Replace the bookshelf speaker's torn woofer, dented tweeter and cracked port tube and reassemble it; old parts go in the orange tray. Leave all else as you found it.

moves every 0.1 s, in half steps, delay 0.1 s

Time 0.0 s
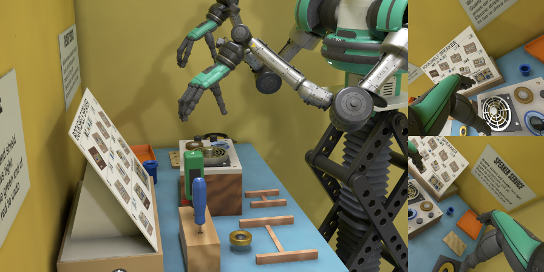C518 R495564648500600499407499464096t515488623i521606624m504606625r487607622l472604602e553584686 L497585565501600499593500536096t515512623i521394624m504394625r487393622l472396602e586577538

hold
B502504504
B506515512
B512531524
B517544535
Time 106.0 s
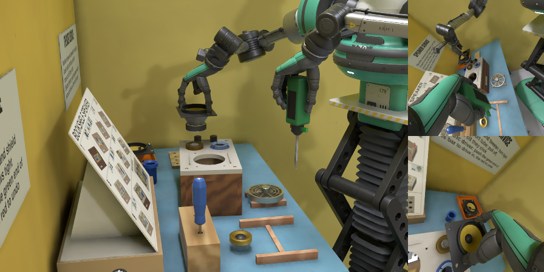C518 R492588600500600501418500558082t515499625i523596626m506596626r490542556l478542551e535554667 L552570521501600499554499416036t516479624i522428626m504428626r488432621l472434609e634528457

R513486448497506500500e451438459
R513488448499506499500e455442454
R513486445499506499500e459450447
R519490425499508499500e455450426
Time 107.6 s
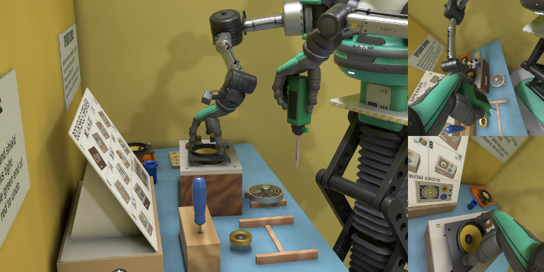C518 R501609566501600501427500568082t515498625i524595627m507596625r490543556l478542551e515536630 L553570521500600499554499416036t516479624i522428626m504428626r488432621l472434609e634528457

hold
hold
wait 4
L499496504
hold
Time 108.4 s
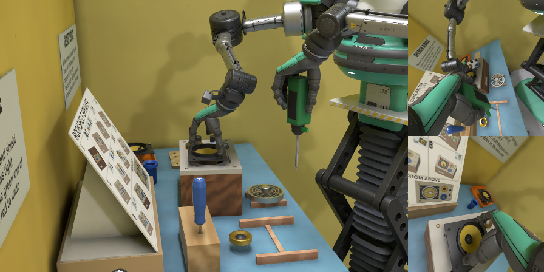C518 R501609566501600501427500568082t515498625i524595627m507595625r490543556l478542551e515536630 L553570521501600499554499416036t516479624i522428626m504428626r488432621l472434609e634528457

hold
hold
R501500501500498500500
R506500497
R507500493499496499500
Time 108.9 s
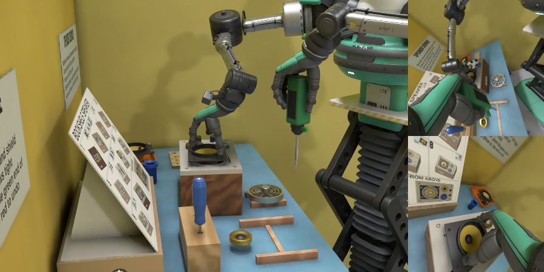C518 R501609566501600501427500568082t515498625i524595627m507595625r490543556l478542551e515536630 L552570522501600499553499416036t516479624i522428626m504428626r488432621l472434609e634528457

R509498492
R506498494
R504500499499498501500
hold
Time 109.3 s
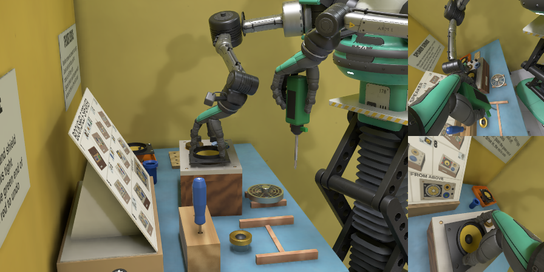C518 R502610565501600500425501567082t515498625i524595627m507596625r490543556l478542551e515537629 L552570522501600499553499416036t516479624i522428626m504428626r488432621l472434609e634528457

R501500501 Lt503462486m501514495
hold
hold
Rt502533499i498485501
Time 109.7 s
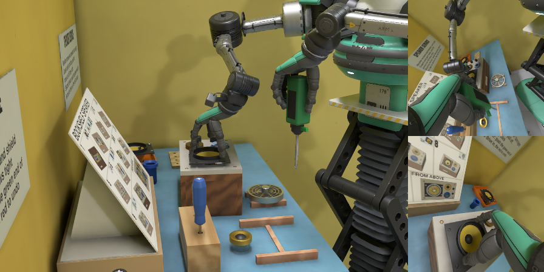C518 R502611565501600500425501566082t515498625i524595627m507596625r490543556l478542551e515537629 L552570522501600499554499416036t516479624i522428626m505428626r488432621l472434609e634528457

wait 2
R503500500501500499500
R503506500
R503510500
R501508501501502501500
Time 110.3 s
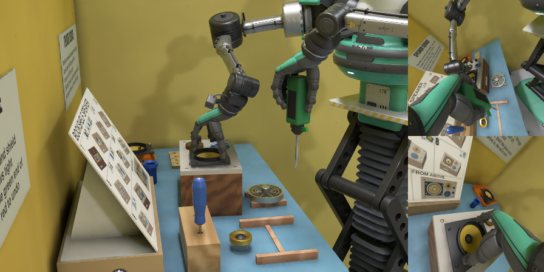C518 R503612565502600500425501566082t516499625i523596626m507596625r490543556l478542551e515537628 L552570522501600499554499416036t516479624i522428626m505428626r488432621l472434609e634528457

hold
hold
hold
R503498500
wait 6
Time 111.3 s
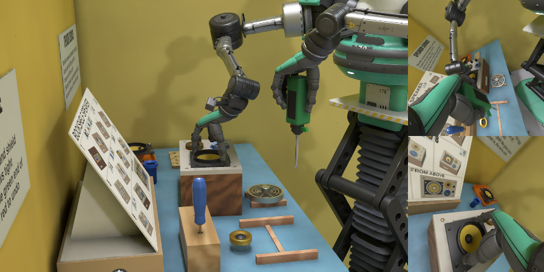C518 R503613565502600501426501567083t516498625i524596626m507597625r490543556l478542551e515538628 L552570522501600499554499416036t516479624i522428626m505428626r488432621l472434609e634528457

hold
Rt500517501i499492501m500493500
Rt499500500i500499500m500499500
R501496501t500499500i500501500m500501500
R500492500t500499500i500501500m500501500
R501484499t500499500i500502500m500502500
R501476499t500498500i500502500m500503500
R501472501m500503500r500500501l500500501
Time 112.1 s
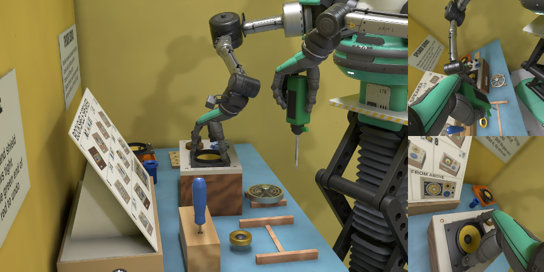C518 R503611565501600501426500567088t516496625i524599626m507599625r490543556l478542551e515537628 L552570522501600499554499416036t516479624i522428626m505428626r488432621l472434609e634528457

R501472501t500497500i500501500m500503500r500500503l500498504
R501482501t499498500i500501500r500497505l500499503
R500492500t499498500i500501500r500498506l501498505
Ri500501500r500499503l500500503
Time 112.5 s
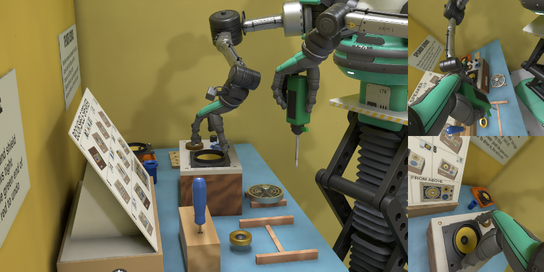C518 R503607565501600501426500567094t515493624i524601626m507602625r490541560l478540554e514536629 L552570522501600499554499416036t516479624i522428626m505428626r488432621l472434609e634528457

Rr500500502l500500503
Rr500500502l501500501
Rt500499500i498502499m499494500
Rt500498500i496503499m498472494r500500502
Rt500497499i493505498m498449473r500500502l500499501
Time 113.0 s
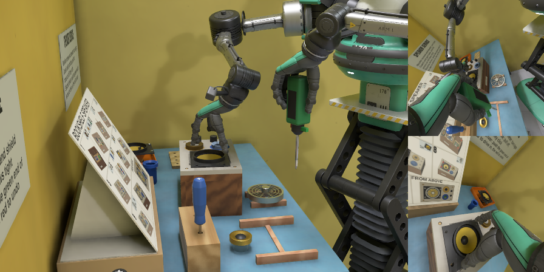C518 R503606565501600501426500567090t515491624i522600626m506592625r490540564l479540557e514536629 L552570522501600499554499416036t516479624i522428626m505428626r488432621l472434609e634528457

Rt500497499i493505498m500453456r500500502
Rm504473462l500500502
hold
Rm500498493
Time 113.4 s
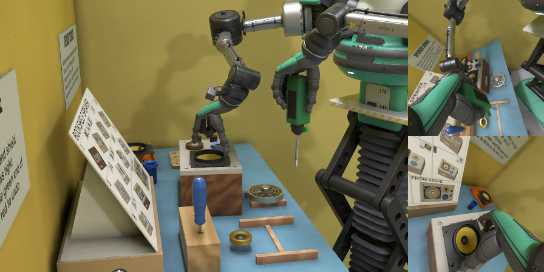C518 R503606565501600501426500567071t515488623i515605624m506545582r490540566l478539559e514536629 L552570522501600499554499416036t516479624i522428626m505428626r488432621l472434609e634528457

Rm500499494
R499498501t500507501i500497501 L500496500
R493486507t500513501i500492501m500500497 L494490497500494500500
R483476514t500514500i500489501e500482520 L484480496500486500500
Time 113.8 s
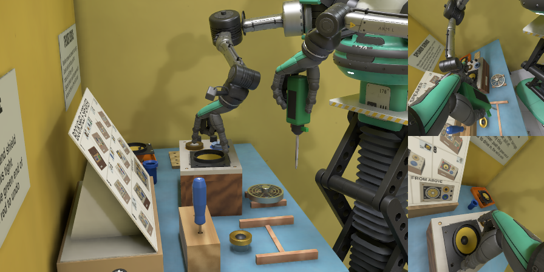C518 R502606565501600501426500567062t515495624i515601625m506543574r490540566l478539560e514535629 L552569521501600499555499416036t516479624i522428626m505428626r488432621l472434609e634528457

R463476531499498499500t500512495i500488498e503480537 L472468491500476500500
R443488548t500511488i500488491e505480554 L463458488500468500500
R427502563500496500500t501512484i501487484e509488561 L458452486500464500500
R420512567500496500500t501510487i501489485e512494558 L455450486499462501500
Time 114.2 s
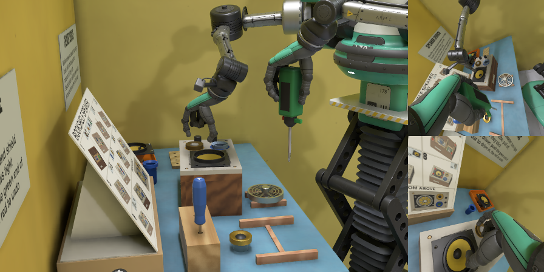C518 R494603572502600500425501566039t515510616i515585620m506544574r490540566l478539560e515532636 L546563519501600500568499427036t516479624i522428626m505428626r488432621l472434609e632525457

R419518569500496500500t501511493i501490491e515498558 L455450486499462501500
R419524569499496501500t501510498i501490498e515500550 L462456487500464503500t504462486
R419526569499496501500t501512499i501489500 L472466488501474501500
R419526566499496501500t501508500i501489500 L482476493500484500500
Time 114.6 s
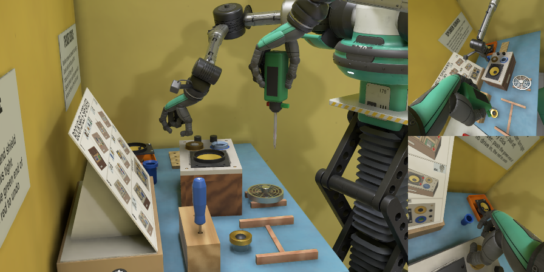C518 R475608587502600500423502563016t517525607i517569608m506544574r490540566l478539560e519531649 L537554516500600500586500448036t518479624i522428626m505429625r488432621l472434609e627519459

R420528567499496501500i501495500 L490486496500490500500
R420528567500494500500t500502500i500496500 L496492499
R420528567t499496499i500498499
R419528566499496501500t500501498i502491497m500500498r500500498l500500498e503502506
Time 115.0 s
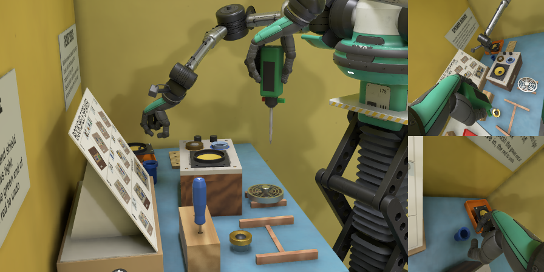C518 R461613599502600499421502561008t517530607i518563608m506544574r490540566l478539560e521533653 L535552516500600500588500452036t518479624i522428626m505429625r488432621l472434609e626518459

R419528566499496501500t500502500i500499500m500500501r500500501l501500500
R420526564499496501500m500500501r500500501 Lt501462486
R422530563499496501500t500502500r500500501l500500501
R422532563500496503500t500501500
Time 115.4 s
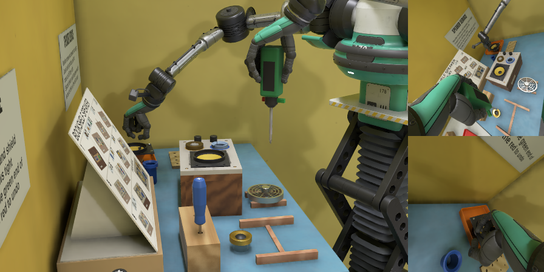C518 R442620614502600498419503558006t517531606i518561608m506544575r490540566l479539560e520535652 L535552516500600500588500452036t518479624i522428626m505429625r488432621l472434609e626518459

R426536559500496503500
R437538550499496501500
R457534534
R476528515
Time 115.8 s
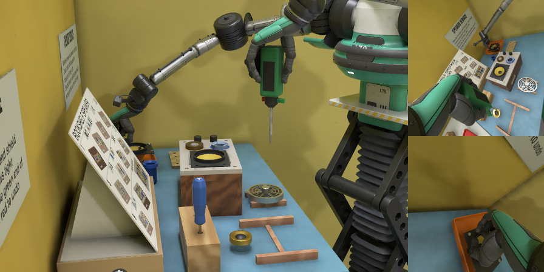C518 R429628625502600498417503556006t517532606i518562608m506544575r490540566l478539560e519541646 L535552516500600500588500452036t518479624i522428626m505429625r488432621l472434609e626518459

R491518503
R497508500501500501500
hold
hold
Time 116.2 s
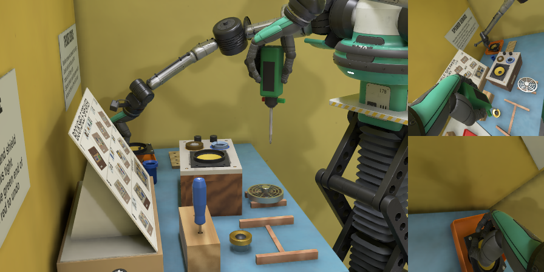C518 R428631626502600498417503556006t517532606i518562608m506544575r490540566l478539560e519543643 L535552516500600500588500452036t518479624i522428626m505429625r488432621l472434609e626518459

hold
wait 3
Lt500462486
L501498499
hold
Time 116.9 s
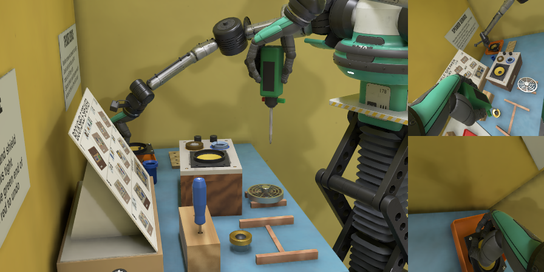C518 R428631625502600498418502556006t517532606i518562608m506544575r490540566l478539560e518543643 L535552516500600500588500452036t517479624i522428626m505429625r488432621l472434609e626518459

hold
L503496500
hold
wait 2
R501500499e506514506
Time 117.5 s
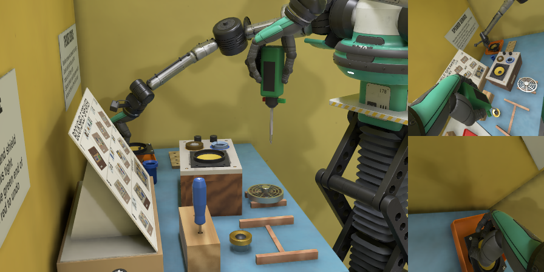C518 R428631625502600498418502556006t517532606i518562608m506544575r490540566l478539560e518543643 L536552516500600500588500452036t517479624i522428626m505429625r488432621l472434609e627518459

R503502500e510526510
Re511530511
R501500501e510526507
R501500499e510528504
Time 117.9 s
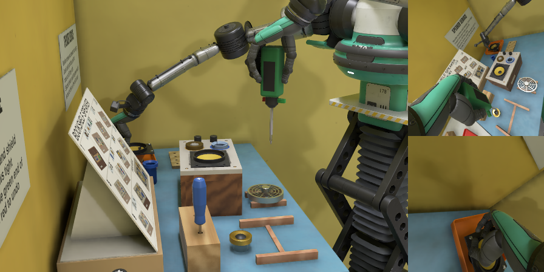C518 R428631626501600498418502556006t517532606i518562608m506544575r490540566l478539560e520547644 L536552516500600500588500452036t517479624i522428626m505429625r488432621l472434609e627518459

R503500497500498500500e510526504
R503502497e510528501
Re510530499
Re510532496
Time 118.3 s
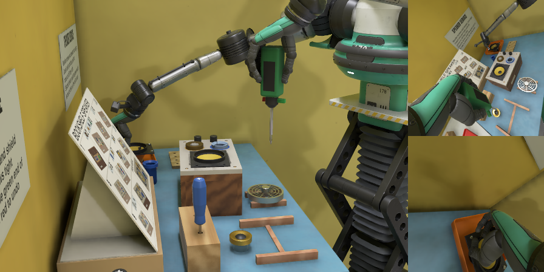C518 R428631625501600498417502556006t517532606i518562608m506544575r490540566l478539560e522552645 L536552516500600500588500452036t517479624i522428626m505429625r488432621l472434609e627518459

R501500499e511532494
R501500499500500500500e511530492
R501502496e511530489
Re511530486
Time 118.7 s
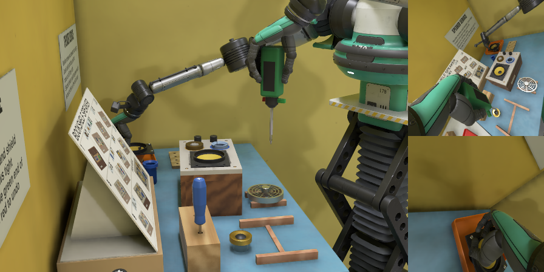C518 R428631626501600498417502556006t517532606i518562608m506544575r490540566l478539560e525558644 L536552516500600500588500452036t517479624i522428626m505429625r488432621l472434609e627518459

R501502496e513530485
R501498499500500500500e513528482
R503500497e511530480
Re513528479
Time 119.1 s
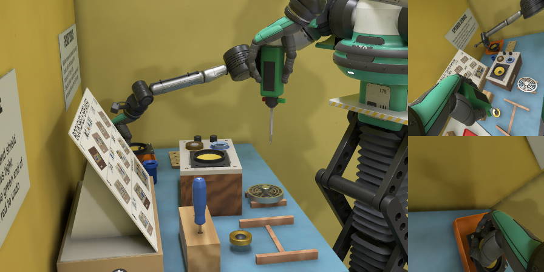C518 R428631625501600498417502556006t517532606i518562608m506544575r490540566l478539560e527564641 L536552516500600500588500452036t517479624i522428626m505429625r488432621l472434609e627518459

R501500499500500500500
hold
hold
hold
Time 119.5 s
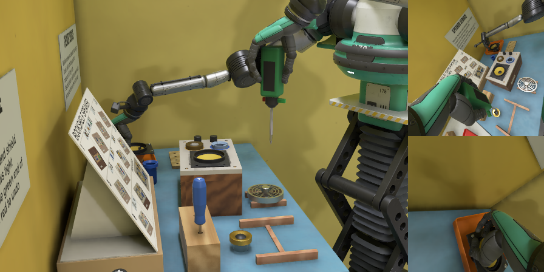C518 R428631626501600498417502556006t517532606i518562608m506544575r490540566l478539560e529568638 L536552516500600500588500452036t517479624i522428626m505429625r488432621l472434609e627518459

R497496503
R496492507
R496496510500500503500
R499502507
R499504504
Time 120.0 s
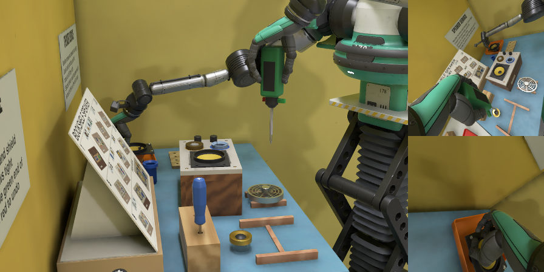C518 R427630627500600498417501556006t517532606i518562608m506544575r490540566l478539560e529568639 L536552516500600500588500452036t517479624i522428626m505429625r488432621l472434609e627518459

hold
R500500500
hold
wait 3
R500506500
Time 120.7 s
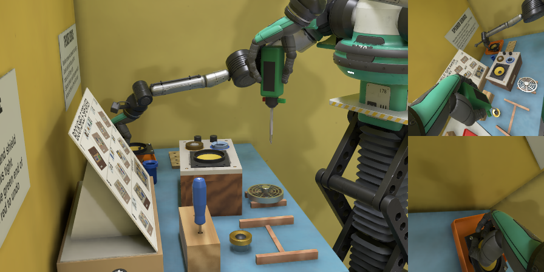C518 R427631627500600498417501556006t517532606i518562608m506544575r490540566l478539560e529568639 L536552516500600500588500452036t517479624i522428626m505429625r488432621l472434609e627518459

R500512500500502500500
R501514499
R503514500
R501516501
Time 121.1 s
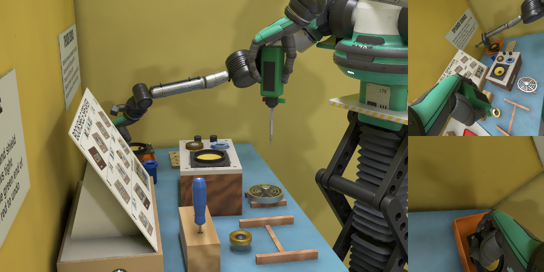C518 R427633627500600498418501557006t517532606i518562608m506544575r490540566l478539560e528568637 L536552516500600500588500452036t517479624i522428626m505429625r488432621l472434609e627518459

R500516503
hold
hold
hold
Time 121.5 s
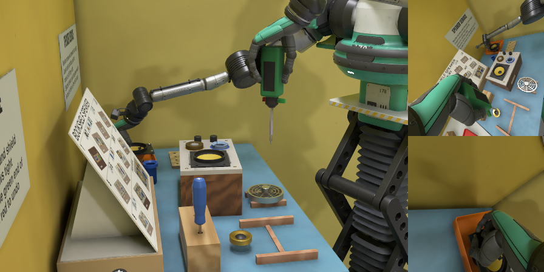C518 R427636627500600498418501557006t517532606i518562608m506544575r490540566l478539560e528568636 L536552516500600500588500452036t517479624i522428626m505429625r488432621l472434609e627518459

Rt500505500i500495500
hold
Ri501495500
Ri501495500
Ri501495500
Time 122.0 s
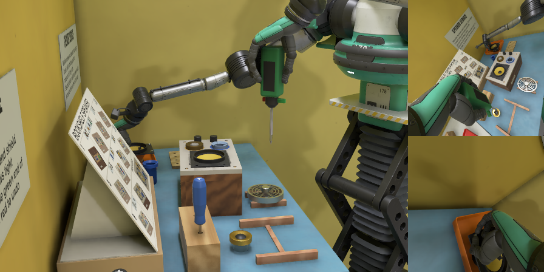C518 R427636627500600498418501557000t517536606i518557608m506544574r490540566l478539560e528568636 L536552516500600500588500452036t517479624i522428626m505429625r488432621l472434609e627518459

Rt501498499i500499499
Rt501501498i500498497m500500498r500500498l501500498
Rt501502498m500500497r500500497
Rt500503499i500496499m500500497r500500497l501500497
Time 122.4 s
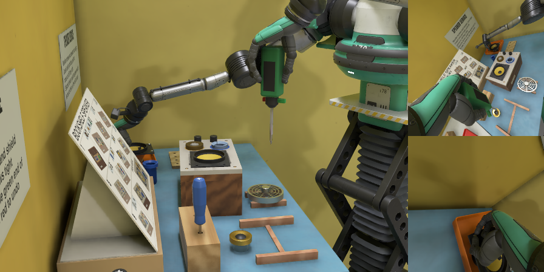C518 R427636627500600498418501557000t518535606i519555607m506544574r490540566l479539559e528568636 L536552516500600500588500452036t517479624i522428626m505429625r488432621l472434609e627518459

Ri500497499m500500497r500500497
Rt500501500i500498500m500500497r500500497l500500498
Rm500500497l500501498
Rr500501498
